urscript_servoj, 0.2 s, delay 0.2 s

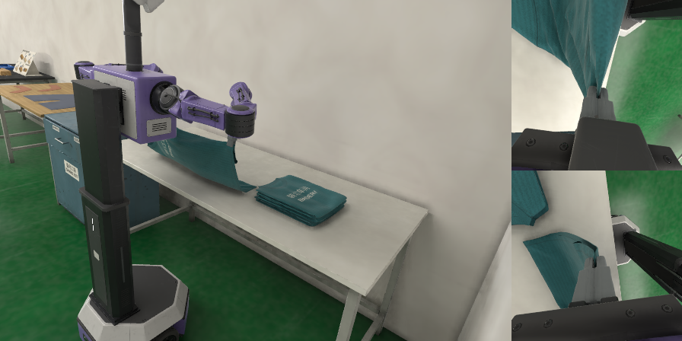R joints 148 92 37 140 -34 -127 4, 300 -307 263, -18 0 -98, -98 -2 18, 4. L joints 88 92 96 141 -35 -124 4, 292 301 263, -18 0 -98, -98 -1 18, 3. Torso joints 830. Base. Camera -655 -1222 696, 72 58 -38, 65 -75 9
servoj([2.5881, 1.6114, 0.6468, 2.4369, -0.5976, -2.2203, 0.0648]) # right
rq_move(245) # right
servoj([1.5435, 1.6001, 1.6825, 2.4620, -0.6065, -2.1624, 0.0773]) # left
rq_move(246) # left
set_torso([0.830])
set_base([0.000, 0.000, 0.0000])

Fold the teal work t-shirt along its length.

servoj([2.5834, 1.6106, 0.6468, 2.4353, -0.5631, -2.2473, 0.0838]) # right
rq_move(247) # right
servoj([1.5419, 1.6015, 1.6794, 2.4627, -0.5793, -2.1822, 0.0905]) # left
rq_move(248) # left
set_base([0.000, 0.000, 0.0006])
